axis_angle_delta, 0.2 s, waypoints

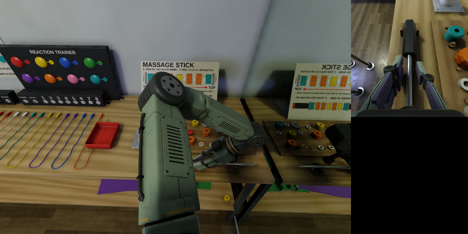R 640 1 25, -12 70 -71, 99 17 0, 26. Base. Head 11 42. Camera 238 17 624, 73 15 -67, 20 -98 0

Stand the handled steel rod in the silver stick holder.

position: 0.0 0.0 0.0; rotation: -0.81 -0.12 -0.57 0.1; gripper: 0.0
base: 0.0 0.0 0.0
head: -0.1 0.0
